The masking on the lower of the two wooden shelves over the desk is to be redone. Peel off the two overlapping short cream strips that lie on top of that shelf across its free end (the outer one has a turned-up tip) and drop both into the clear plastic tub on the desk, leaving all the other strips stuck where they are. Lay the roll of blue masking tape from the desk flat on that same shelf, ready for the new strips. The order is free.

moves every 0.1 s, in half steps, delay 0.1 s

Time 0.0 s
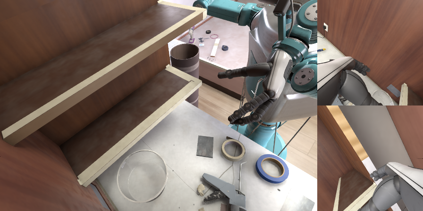C548 R522540446487528405401497513096t515488623i521606624m504606625e549596516 L528577321412546511499474597096t515512623i521394624m504394625e621561292

hold
Lm500502500
Li498500500m500519499
Li496500500m500544485
Li495500500m501556462
Lm502542456
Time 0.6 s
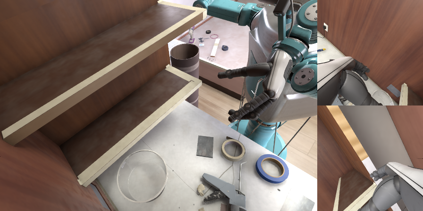C548 R522540446487528405401497513096t515488623i521606624m504606625e549596516 L528577321412546511499474597092t515512623i519394624m504415623e621561292

Li498500500m502519468
hold
Lm501502493
Lm500500495
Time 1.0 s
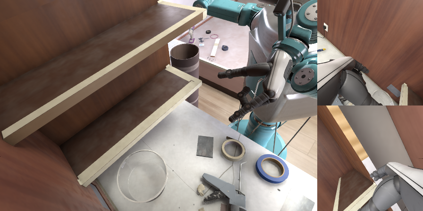C548 R522540446487528405401497513096t515488623i521606624m504606625e549596516 L528577321412546511499474597072t515512623i516395624m506456579e621561292

R502496501 L500496500
R504484500e516480513 L503484499e504484500
R505470498e527464518 L504470500e506468501
R506456501e528452516 L506456501e508454502
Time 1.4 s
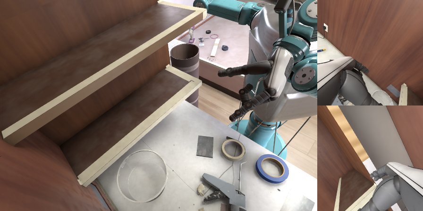C548 R522538446487528405401497513096t515488623i521606624m504606625e550594517 L528574321412546511499474597072t515512623i516395624m506456574e621560292

R504448502e524448510 L504450500499500502500e509448505
R500446500499500502500e523446507 L498448499e508446506
R500454500e520452506 L500454500e506448505
R500460500e516458504 L500458500e505450503
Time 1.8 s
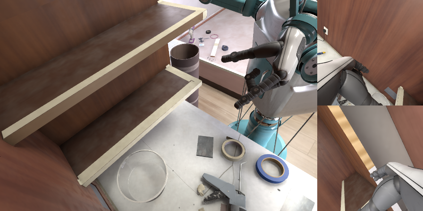C548 R523527446487528405401496512096t515488623i521606624m504606625e555582520 L529563321411545511499474597072t515512623i516395624m506456574e623549293

R498460499e516456504 L500458500e505450503
R498460499e516456504 L500460500e504450505
R499462502e514458503 L500460500e504452505
R499462502e514458503 L498462499e503452504
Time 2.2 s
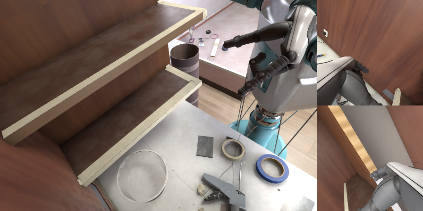C548 R523518446487528405401496512096t515488623i521606624m504606625e559573520 L529554321411545511499475597072t515512623i516395624m506456574e624538294

R497458501e513454500 L497460501e503450504
R497458501e513454500 L497458501e503450504
R498462499501500498500e512456502 L498460499e503452504
R496468500e513460505 L498466499501500498500e501454503
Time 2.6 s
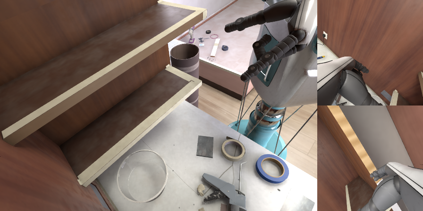C548 R522509446487528405401496513096t515488623i521606624m504606625e562564521 L529546321411545511499475597072t515512623i516395624m506456574e625528295

R496476500e514468507 L497476501e500456500
Re510484507 Le498474499
hold
L498500499
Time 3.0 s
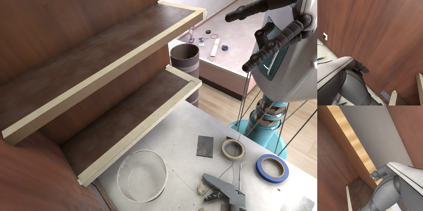C548 R522505446487528405401497513096t515488623i521606624m504606625e564557522 L529542321412546511499474597072t515512623i516395624m506456574e625519295

R498498499
hold
Lt500499500
L497500501504500497500
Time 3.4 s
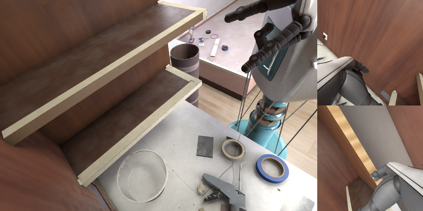C548 R522505446487528405401497513096t515488623i521606624m504606625e564558522 L528542321412546511499474597072t515512623i516395624m506456574e625520295

L494502503509500496500i500501500
L489504503517500493500t500499501i500502501
L487506504522498489500t500497501i500501500
L481508506527498487500i499503501
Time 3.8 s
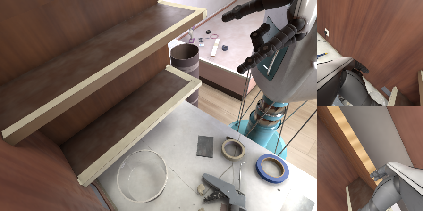C548 R522505446487528405401497513096t515488623i521606624m504606625e564558522 L527542322413548514498468595070t515511623i516396624m506456574e623520295

L478510509532498485500t500499500i499505501
L476512508533498483500t500496501
L476510508533498483500t500494502i500507502m500500499
L476510508535500484500t500499500i500501500m500501500
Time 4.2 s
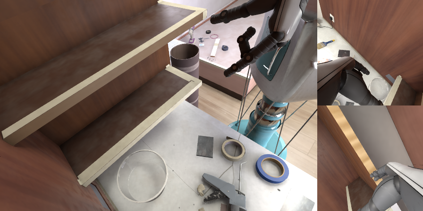C548 R522505446487528405401497513096t515488623i521606624m504606625e564558522 L522545324419554525490446584064t515508624i515401625m506456574e618519295

L476512508535500484500t500497500i500504500m500501500
L477512506533498483500i500500499m500500501
L477512506533498483500t500496500i500499499
L478512509535498484500t500498499i500501498m500499500
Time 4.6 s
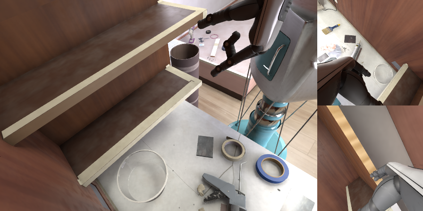C548 R522505446487528405401497513096t515488623i521606624m504606625e564558522 L517548326426555538482428567056t515503625i515408627m506457575e611520294

L478512509535498484500t500497499i500502498
L477512506536498487500t500497500i500499499
L479514505535498489500t500495500i500488499
L487510503524498492500t500493501i500505500m500500499e489506499
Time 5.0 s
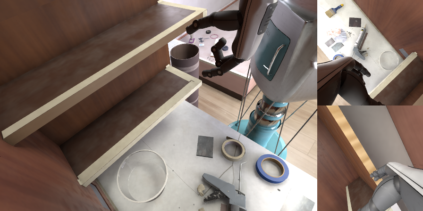C548 R522505446487528405401497513096t515488623i521606624m504606625e564558522 L513550329431551552472416546053t516500624i515408626m506456574e604522293

Lt500483500i501519500m500500497e507484513
Lt499499500i500502500m500501500e516470522
Lt500503499i500498499e516466526
L497504501507498499500t500505499i500496499m500500502e509480518
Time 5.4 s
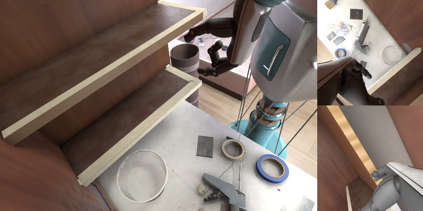C548 R522505446487528405401496513096t515488623i521606624m504606625e564557522 L512551329432549555470413540040t515490625i515413626m506457573e604520295

L490510502521496498500
L486514502531496496500
L487516500538494497500
L490516502538492500500
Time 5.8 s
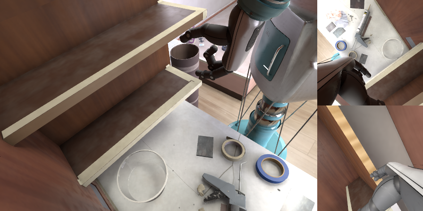C548 R522505446487528405401497513096t515488623i521606624m504606625e564558522 L510552329432542559467409527044t515494624i515413625m506456575e604520295

L493516501538492501500
L493516501537490503500
L494518499536490505500
L496518500535488507500
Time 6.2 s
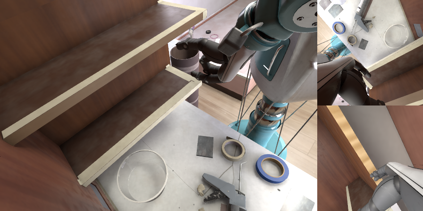C548 R522505446487528405401496513096t515488623i521606624m504606625e564558522 L508555330428525564467406499044t515493624i515413625m506456575e604530288

L496518500537488508500
L496516500537488508500
L496516500535490507500
L496516500535490507500
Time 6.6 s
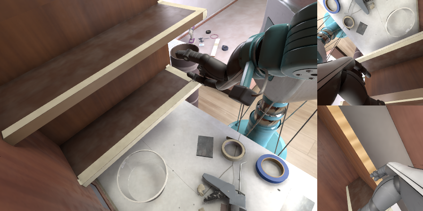C548 R522505446487528405401497513096t515488623i521606624m504606625e564558522 L506558330421501561474409468044t515493624i515413625m506456575e607543281

L495516502536488505500e508580480
L495516502535488507500e514562487
L495516504535490507500e517534493
L495516504535490507500
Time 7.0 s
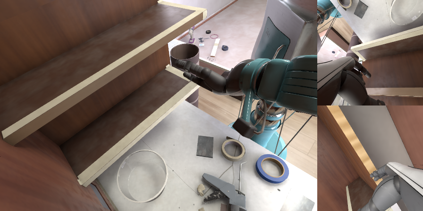C548 R522505446487528405401497513096t515488623i521606624m504606625e564558522 L505561330416483552481420443044t515493624i515413625m506456575e609559277

L494516503535490507500
L495518502535488507500
L495516502537488506500
L495516502537488506500
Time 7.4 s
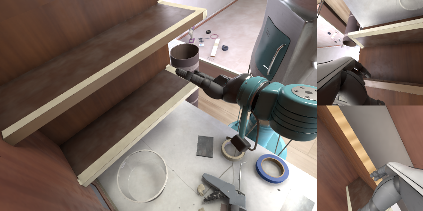C548 R522505446487528405401497513096t515488623i521606624m504606625e564558522 L504564330414467538490437423044t515494624i515413625m506456575e612561276

L495516502535490507500
L494516503535490507500
L494516503537488508500
L494514503537488508500
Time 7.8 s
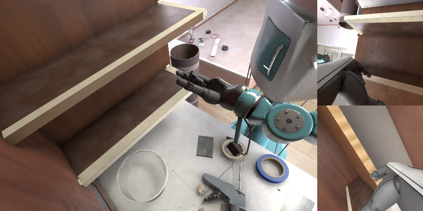C548 R522505446487528405401497513096t515488623i521606624m504606625e564558522 L502567330413455521499460408044t515494624i515413625m506456575e612565276

L494514503535488507500
L492514503536488505500
L494514503537488506500
L494512503537488508500
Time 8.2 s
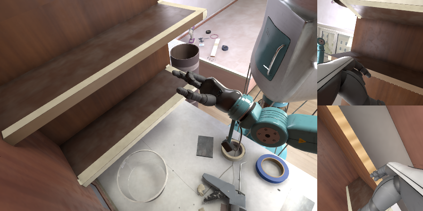C548 R522505446487528405401497513096t515488623i521606624m504606625e564557522 L501569330414448500508486401044t515494624i515413625m506456575e609569276

L493514505535488507500
L494514511536488505500
L496516516538490501500
L498516521537490499500
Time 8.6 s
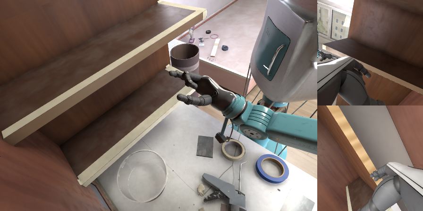C548 R522505446487529405401497513096t515488623i521606624m504606625e564557522 L500572331417448479517513402044t515494624i515413625m506456575e602576277

L501516530538490497500
L503516538537492494500
L507518544536494492500
L507518551537496490500
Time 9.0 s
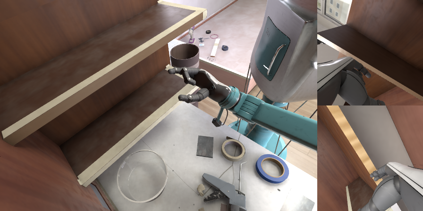C548 R522505446487529405401497513096t515488623i521606624m504606625e564557522 L500576336418457463523535409044t515494624i515413625m506456575e594584280

L509520556536498487500
L511520562534498486500
L512520565533500483500e448548545
L513522567533500483500
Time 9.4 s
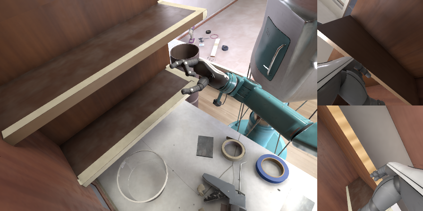C548 R522505446487529405401497513096t515488623i521606624m504606625e564557522 L502581349415480451530557424044t515494624i515413625m506456575e584595287

L513522567535500484500
L511520566535500484500
L513520567533502483500
L513520565533502483500
